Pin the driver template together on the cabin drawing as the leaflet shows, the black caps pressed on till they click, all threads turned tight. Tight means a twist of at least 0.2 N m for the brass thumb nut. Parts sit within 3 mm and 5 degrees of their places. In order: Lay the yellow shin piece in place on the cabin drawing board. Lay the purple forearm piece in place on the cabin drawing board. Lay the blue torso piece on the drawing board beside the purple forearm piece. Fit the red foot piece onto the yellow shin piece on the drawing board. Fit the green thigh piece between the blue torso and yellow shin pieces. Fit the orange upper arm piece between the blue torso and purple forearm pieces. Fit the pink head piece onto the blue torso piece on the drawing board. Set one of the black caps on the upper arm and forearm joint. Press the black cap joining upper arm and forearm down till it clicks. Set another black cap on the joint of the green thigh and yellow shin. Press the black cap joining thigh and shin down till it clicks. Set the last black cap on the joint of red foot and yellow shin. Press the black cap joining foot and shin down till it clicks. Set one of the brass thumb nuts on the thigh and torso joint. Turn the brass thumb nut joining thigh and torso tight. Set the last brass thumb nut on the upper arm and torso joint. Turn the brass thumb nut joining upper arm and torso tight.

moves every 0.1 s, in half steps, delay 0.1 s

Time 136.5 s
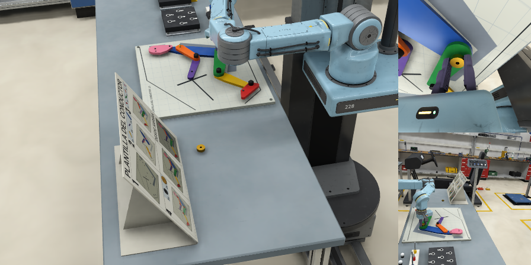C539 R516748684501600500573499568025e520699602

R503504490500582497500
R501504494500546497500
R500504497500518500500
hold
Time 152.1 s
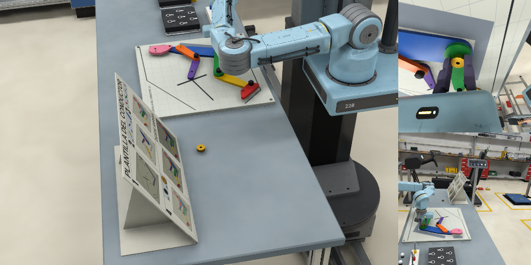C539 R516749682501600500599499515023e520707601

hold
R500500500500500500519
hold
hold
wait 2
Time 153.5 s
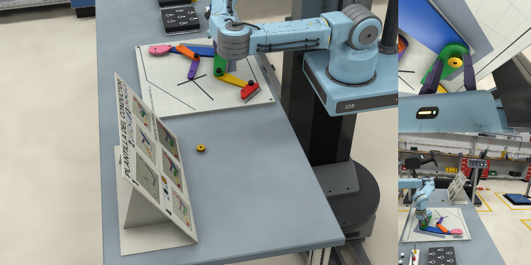C539 R516748685501600500557500582042e520695603

R481500504500382500500e504442512
R480502500500382500500e506446511
R482500496498382501500e507446510
R481498492498380501500
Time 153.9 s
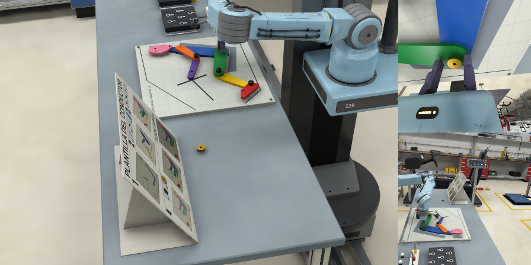C539 R512749686501600500472500596042e520683606

R483500488500384500500
R488500484500384500500
R491500482500382500500e516448505
R496498481500384500500e516450505
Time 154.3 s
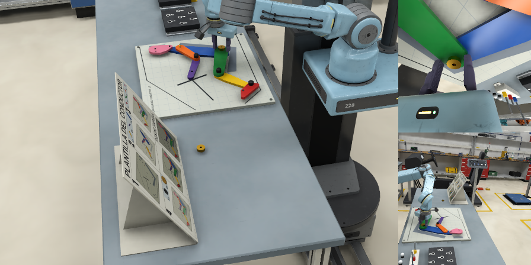C539 R509749683501600499408501538042e523670608

R499500478500382500500e520444510
R504498479498384501500e521444514
R510500483498382501500
R514500485500380500500
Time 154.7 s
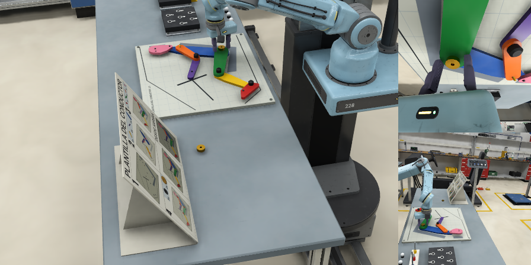C539 R509749679501600499413501451042e527659610

R516498488501384502500
R517498490501382502500
R519498496500380500500e528450541
R520500500500384500500e526456545
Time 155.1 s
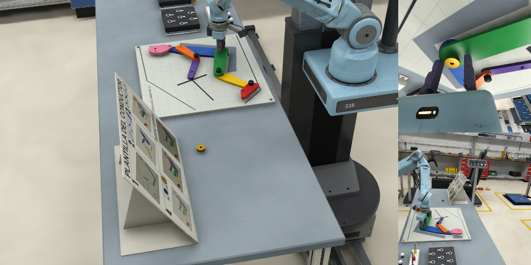C539 R512749676501600500484500401042e533645617

R518500507500384500500e528458554
R516500511500386500500e526464558
R508502514500402500500e521476552
R502504513500426500460e514486542
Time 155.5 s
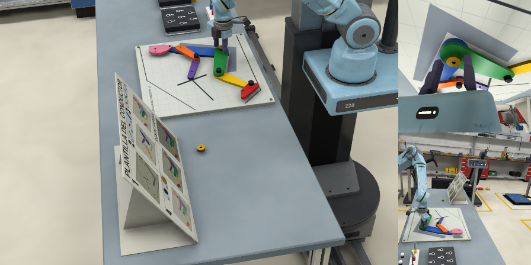C539 R516749678502600500564499423042e539636628

R500502510500462500460e507494522
R500500503500488500460
hold
hold
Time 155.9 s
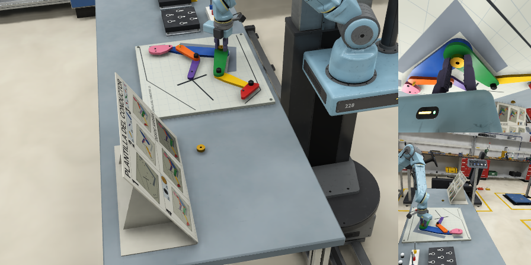C539 R516749680502600500581499442024e541635634

hold
R500500497500512500500
R498500497500540500500
R495502494500572500500
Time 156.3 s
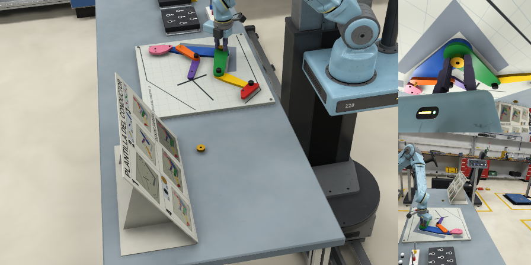C539 R515749680502600500577499436023e541635634

R492502493500598500500
R490502493500614500500e471538442
R489502496500618500500e468546441
R488502497500620500500e469550446
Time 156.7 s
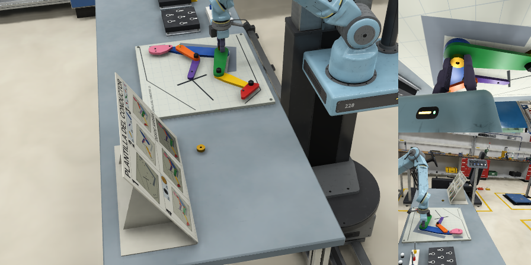C539 R514749679501600500513500401023e536640625

R489502498500620500500e471554452
R490502500499618498500e472556456
R490502503499620498500
R491502504499622498500
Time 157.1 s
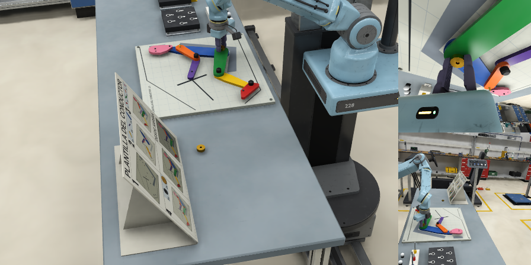C539 R511749680501600500431501427023e530651615

R494502505499620498500
R496502505500622500500e478564471
R499502506500620500500
R499502506499620498500
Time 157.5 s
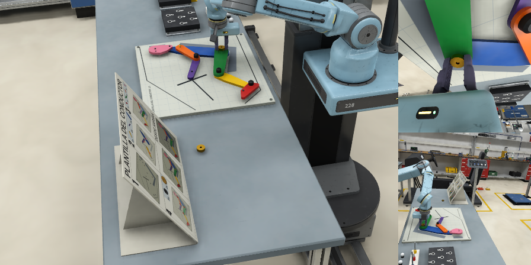C539 R510749682501600500400501508023e525663609

R504502505499620498500
R505502504500622500500e485564484
R507502502500622500500
R507502500500620500500
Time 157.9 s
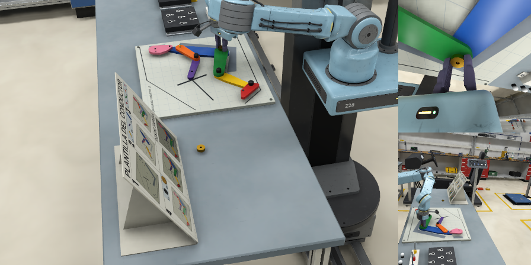C539 R512749685501600500444501583023e522676606

R509502498500618500500e492564486
R508502497500618500500
R508502494502622499500
R507502492502618499500
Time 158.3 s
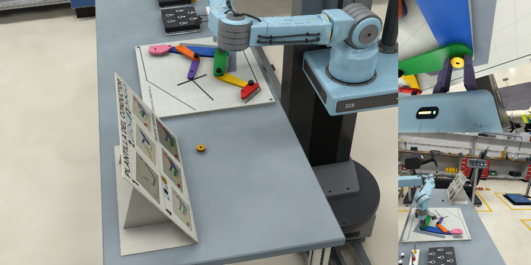C539 R514749685501600500529500596023e520688603

R506502491502618499500e499568488
R504502489502614499500
R502502489502600499500
R500500490502578499500
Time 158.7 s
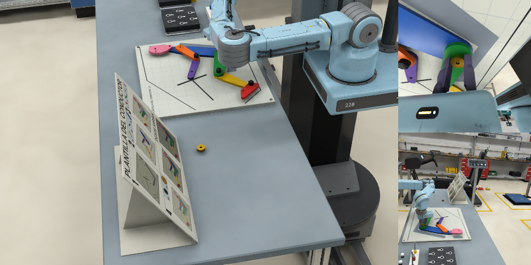C539 R516749683501600500591499541023e520701601

R498500494502544499500
hold
hold
R500500500
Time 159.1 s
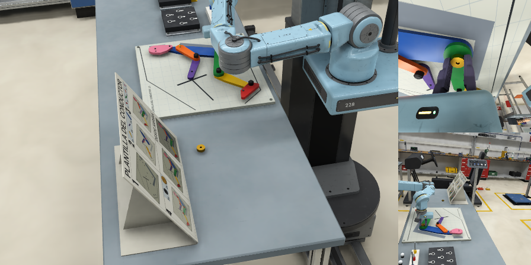C539 R516749682501600500599499515023e520706600

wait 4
R500500500500500500519
hold
hold
hold
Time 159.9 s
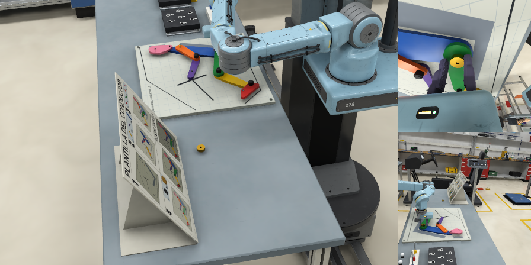C539 R516749682501600500599499516037e520706600

R501500502500486500500
R505498506500458500500
R504496512500430500500
R499498516500406500500
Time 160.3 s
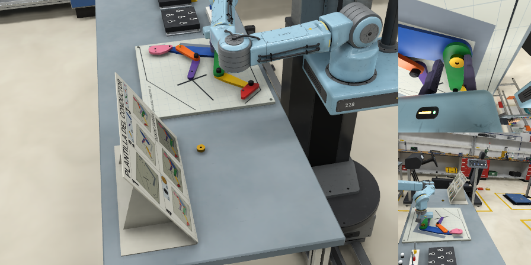C539 R517749683501600500596499529042e520703601

R492500516498396501500e497450512
R487498512498390501500e499446516
R484500509498390501500e501448514
R484500505500390500500
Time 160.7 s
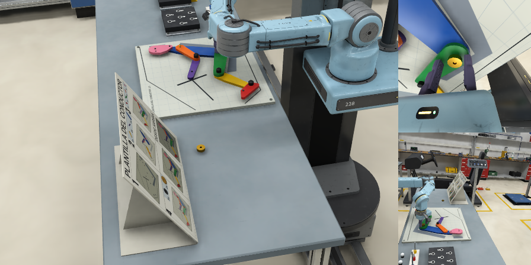C539 R515749686501600500549500587042e520692604

R478498501501388502500
R480500497498390501500
R482500493498390501500e507454510
R484500489500388500500e509456506
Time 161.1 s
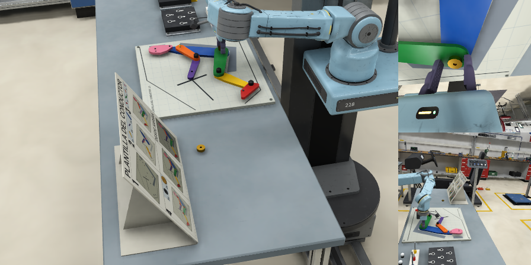C539 R511749686501600500469501595042e521680607

R486500485500390500500e512450503
R489498486500392500500e515446506
R492500483500392500500e516446508
R497500480500390500500e516448508
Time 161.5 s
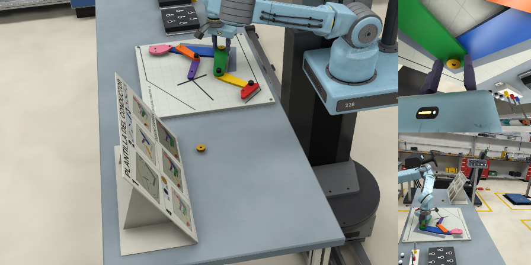C539 R509749684501600500413501550042e523669608

R501500482500390500500e517450510
R504500482500390500500e521448514
R510498483500390500500e522448519
R514498485498392501500e522448523
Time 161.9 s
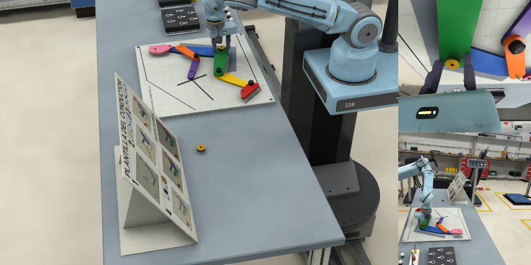C539 R508749679501600500409501459042e527658611

R514500489500390500500
R518500494500390500500
R517500500500400500500
R513502508500412500500
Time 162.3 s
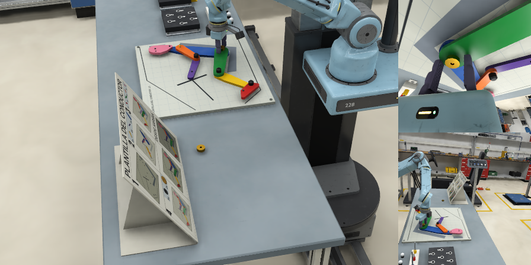C539 R512749677502600500468500405042e532646617

R509504508500436500460
R504502505500472500460
R500500500500494500460
R500500500500500500464
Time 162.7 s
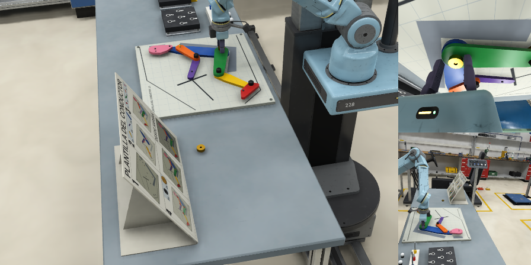C539 R514750678502600500515499401036e535641624

R500500500e498502494
R501500494e497502492
R499500496500516500500e497506490
R496500495500544500500
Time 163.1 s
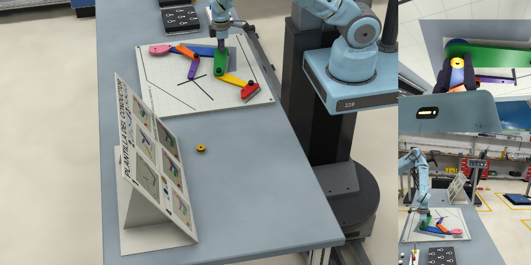C539 R514750679502600500516500401023e535641624

R493500498500574500500
R490500497500596500500e477540460
R490500500500610500500e474550455
R491500502500616500500e474554459
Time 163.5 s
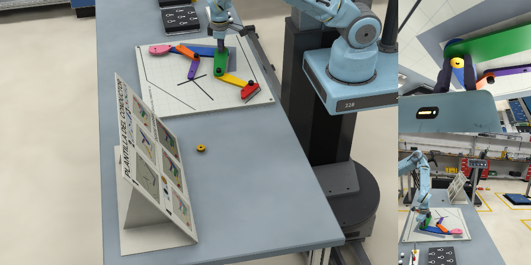C539 R512750679502600500477500403023e532647619

R492502503500614500500e476554465
R492502503500612500500e479554468
R495502504499614498500e480556473
R496502505499616498500
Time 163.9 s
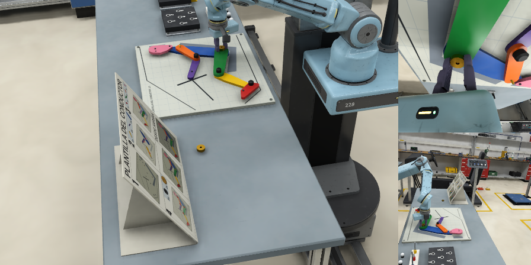C539 R511750681501600500408501461023e527658611

R499502506500616500500
R501502504500616500500e484558479
R502502503500616500500
R504502502500614500500
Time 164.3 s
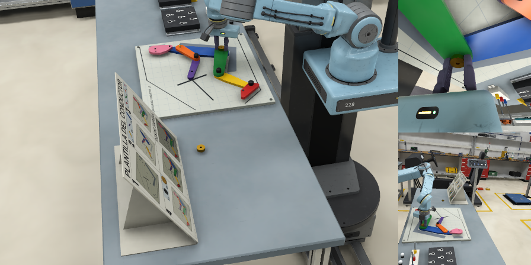C539 R511750684501600500410501544023e523669608

R504500502500608500500e489554486
R503500500500592500500
R502500499500576500500
R500500497501566502500
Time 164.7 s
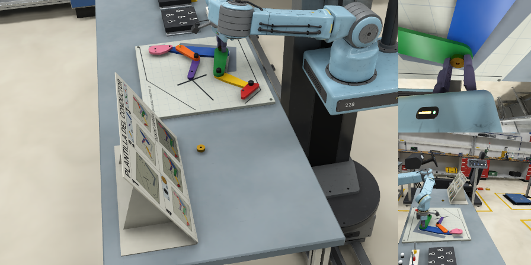C539 R513749685502600500465501594023e521680605

R500500497501558502500
R502500496498550501500e497530492
R502500496498536501500
R501500494500520500500
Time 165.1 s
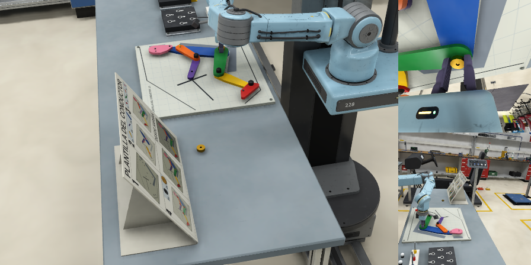C539 R513749685501600500506500600025e520686604

hold
hold
R500500500500500500500
hold
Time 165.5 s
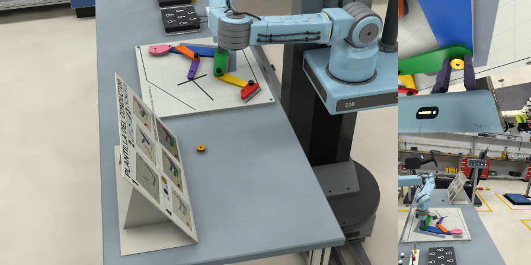C539 R513749685501600500513499599025e520687603

hold
hold
R499500498500500500511
hold
hold
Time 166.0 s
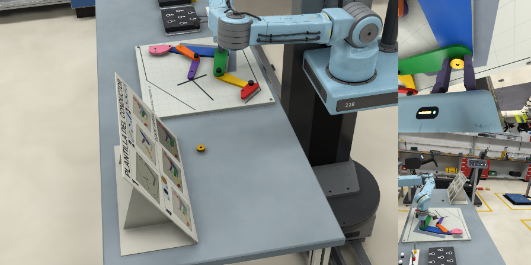C539 R513749685501600501513499599025e520687604

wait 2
R500498497
R500494497498502501500
R499482496
R499468488500498500500
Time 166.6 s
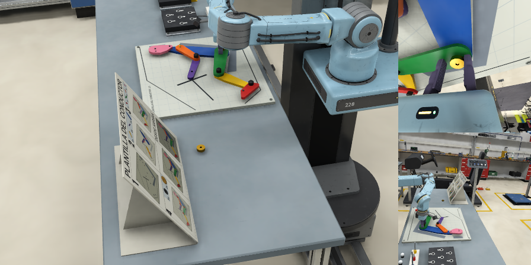C539 R514749685501600500514499599036e520687604

R493464460500484500500
R484468422498470501500
R479480396498460501500
R477496390499454498500e540484407
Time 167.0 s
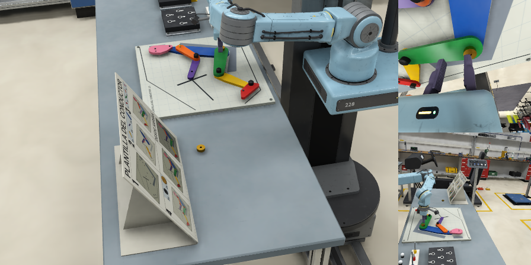C539 R512743677501600500502500600036e523680596

R477500382499450498500e547492402
R475500376500448500500
R476500378500448500500
R475500376500448500500
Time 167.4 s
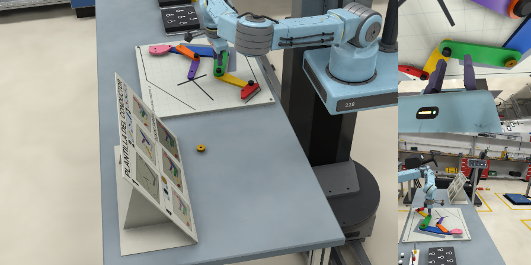C539 R507742652501600500466500594036e534677575

R477500380498450501500
R476500378498450501500e559490436
R476500378500450500500e558496441
R475500376500448500500e556496448
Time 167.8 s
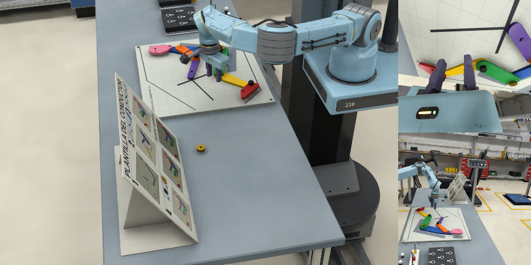C539 R501742625500600500433500574036e547674559

R477498380498448501500e550494457
R477500380498450501500
R476500378500450500500
R476500378500448500500
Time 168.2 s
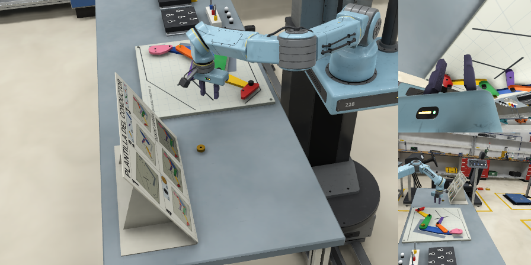C539 R496742598500600500410500543036e559673549

R477500380498448501500e532500479
R477500382498450501500e522508483
R479508393498456501500
R482514413500464500500
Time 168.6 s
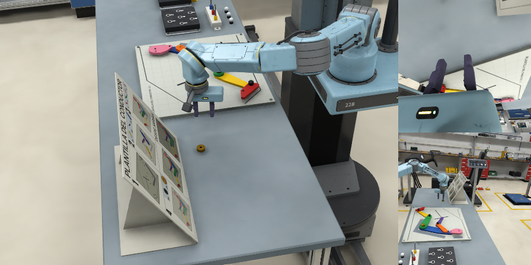C539 R490743572500600500400500505036e565674544

R487522440500474500500
R494526469498486501500
R498520491
hold
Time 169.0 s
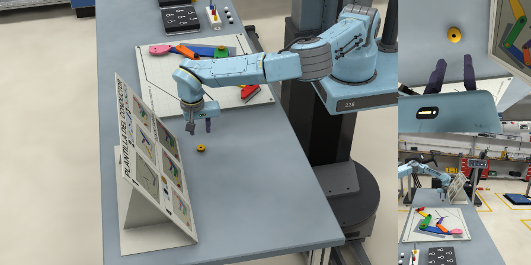C539 R487746558500600500401500485036e566677543

R500502500
R500500500
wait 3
R500500503
hold
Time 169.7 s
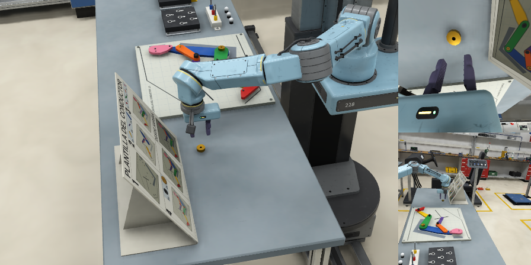C539 R487748558500600500401500484036e566677543

hold
hold
R500506487
R504514475
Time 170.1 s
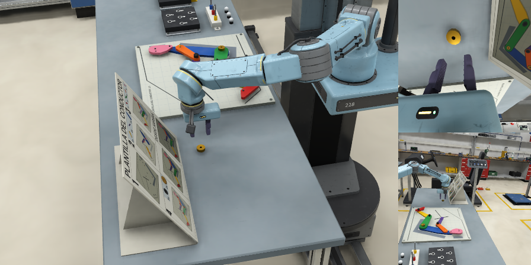C539 R487748558500600499401500484036e566677543

R504522469
R502526473
R501528482
R502528489e498528494
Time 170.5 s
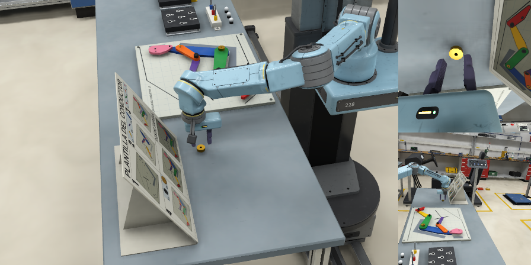C539 R488753552500600500401500484036e567681541

R501520494
R500510500
hold
R500502500
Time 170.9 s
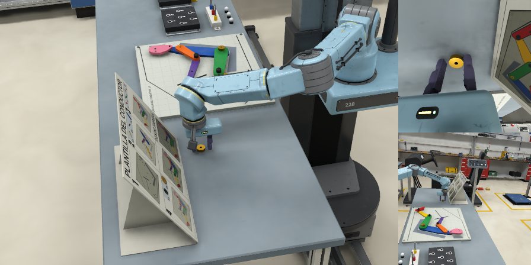C539 R488757551500600500401500484036e567685540

R500500500502500499464
R500500500
hold
hold
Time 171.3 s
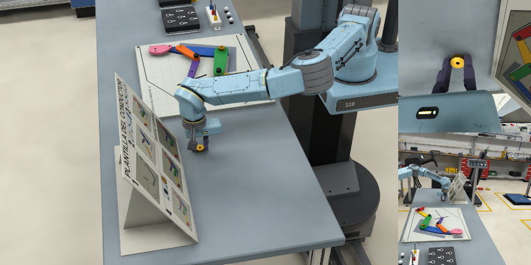C539 R488757551500600500401500484024e567685540

hold
hold
R500480500
R499456506500498500500
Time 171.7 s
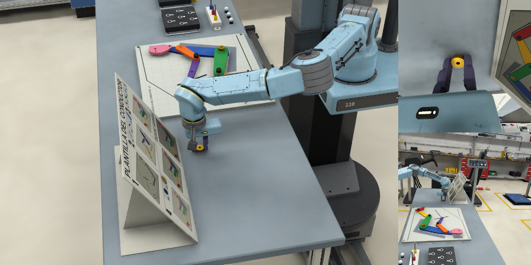C539 R488757551500600500401501484023e567685540

R498440524500488500500
R496442548500474500500
R491456582500456500500
R489474608500442500500e467442542
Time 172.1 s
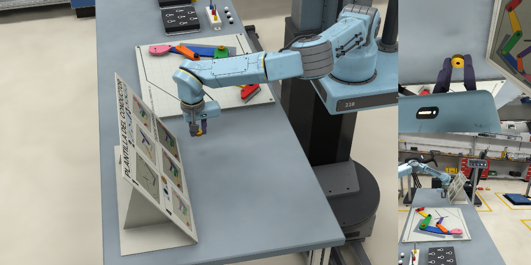C539 R488745558500600500404500471023e566675543

R488490624500434500500e458448551
R490498623500434500500e453452558
R490500623501434502500
R488500624501432502500
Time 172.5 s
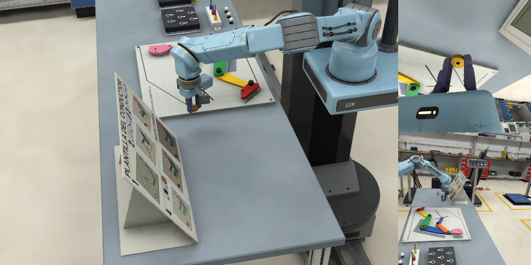C539 R485743585501600500429500429023e558663554

R489498626501432502500
R489498626500432500500
R489498626500432500500e453470590
R489500626501432502500
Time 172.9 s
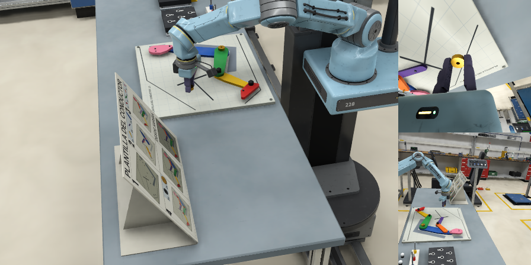C539 R483743612501600499473499404023e546653572

R488500624501432502500
R488498624501434502500
R489498626503432500500
R490498623501432502500e473492603
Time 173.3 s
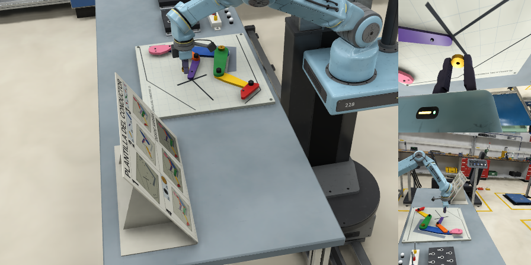C539 R481743639501600500523499403023e537648594

R489498626500432500500
R489498626500432500500
R490498623501434502500
R490500623501436502500
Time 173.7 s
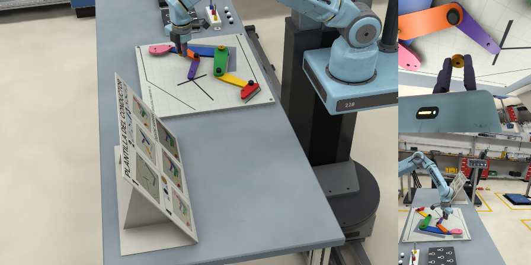C539 R479742666501600500569499427023e532647618

R492504606500444500500
R493506588500452500500
R495510556500468500500e495520546
R497516532500482500500e492520523
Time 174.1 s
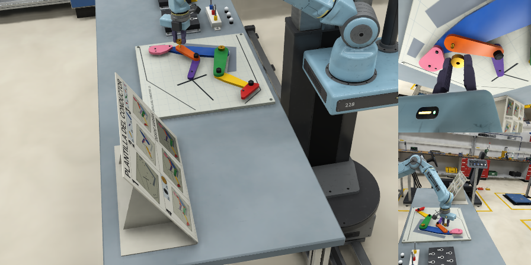C539 R477743687501600500591499459023e530650639

R498512511
hold
hold
hold
hold
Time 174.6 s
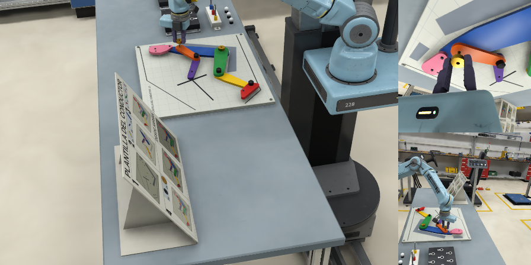C539 R477745690501600500593499464023e529653642

hold
R500504500
R500506500501500502500
R500508500
R502508499
